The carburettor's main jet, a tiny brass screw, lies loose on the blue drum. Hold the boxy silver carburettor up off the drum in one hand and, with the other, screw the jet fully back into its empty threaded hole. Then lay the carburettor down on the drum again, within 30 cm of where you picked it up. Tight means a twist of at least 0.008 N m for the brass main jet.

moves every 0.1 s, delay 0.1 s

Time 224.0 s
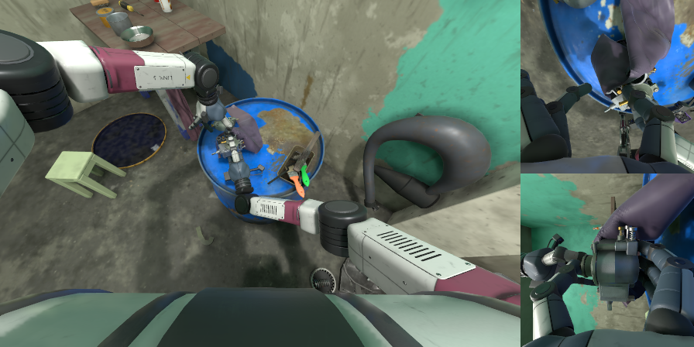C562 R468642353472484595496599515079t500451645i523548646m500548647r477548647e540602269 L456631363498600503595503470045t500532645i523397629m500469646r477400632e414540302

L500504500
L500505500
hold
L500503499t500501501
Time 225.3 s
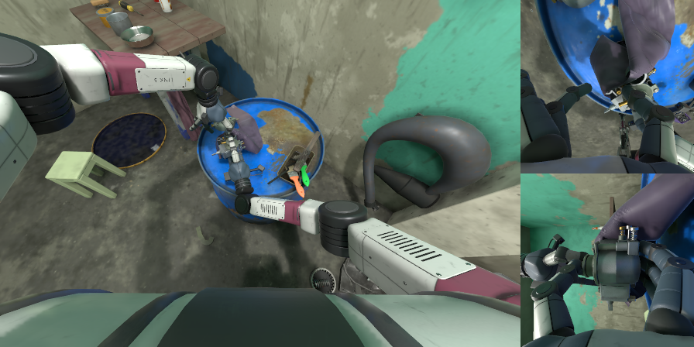C562 R468642353472485595497599514079t500453645i523550646m500550646r477549646e540602269 L456632363499600503595502470044t500531645i523397629m500469646r477400632e414541302

L499504497
L499505497t500503501
Rm500478498 L498505497
Rt500526496r500478498 L498504497
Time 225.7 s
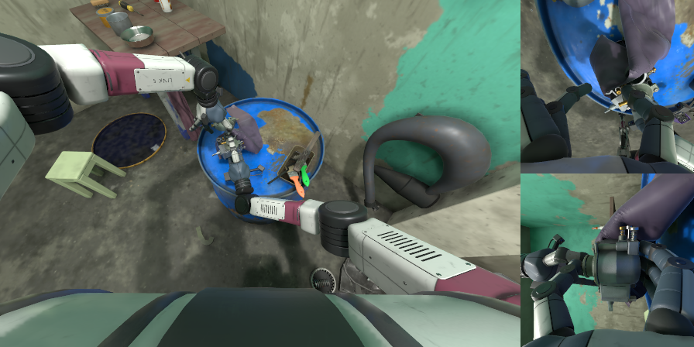C562 R468642353472485595497599514079t500453645i523550646m500550646r477550646e540602269 L455632363499600503595502470044t500531645i523397629m500469646r477400632e413541302

L499504497t500504500
hold
Rm500478499
hold
hold
Rr500478499 Lt500504501
hold
hold
hold
Lt500503502
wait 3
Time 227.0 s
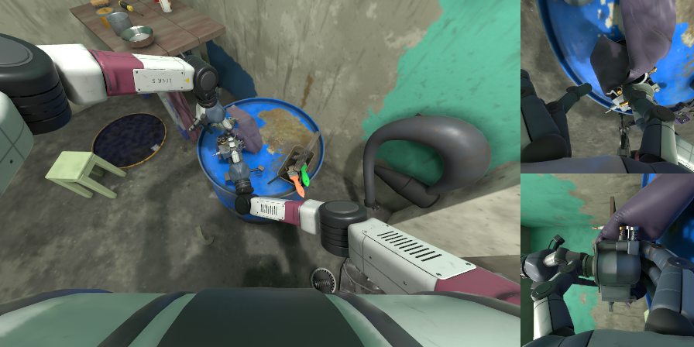C562 R468642353472485595497599515079t500453645i523550646m500550646r477550646e540602269 L455633362499600503595502470045t500532645i523397629m500469646r477400632e413541302

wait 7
Lt500504500
hold
hold
hold
Lt500503501
hold
hold
hold
hold
hold
L500505498
hold
L500506497t500503502
hold
hold
L499505496
hold
L500505496
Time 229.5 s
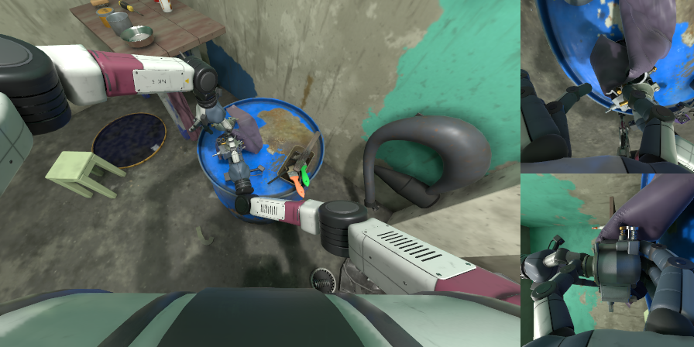C562 R468642353472485595497599514079t500453645i523550646m500550646r477550646e540602269 L455633362499600503595502470045t500532645i523397629m500469646r477400632e413541302

L500506496
hold
Lt500504501
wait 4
Lt500504500
hold
Ri500477498
hold
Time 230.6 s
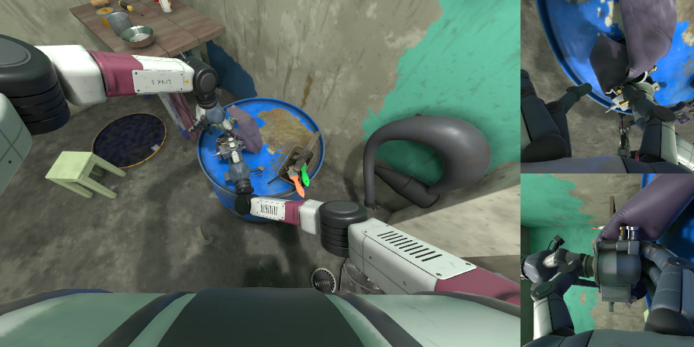C562 R468642353472485595497599514079t500453645i523550646m500550646r477550646e540602269 L455633362499600503595502470045t500532645i523397629m500469646r477400632e412541302

hold
hold
hold
Lt500503502
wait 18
Lt500503501
hold
hold
L500505498500502501500
L500505499500507502500
L500505500500513502500
L501506501500516502500
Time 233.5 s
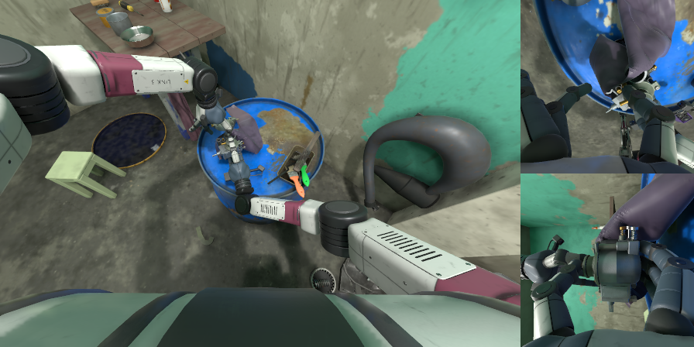C562 R468642353472485595497599514079t500453645i523550646m500550646r477550646e540602269 L455633362499600504593502464045t500532645i523397629m500469646r477400631e413541302

L501506501499517502500
L502505501499517502500
Rt500527496i500479499m500480499r500480499 L502505501500517502500
L502505501500517502500
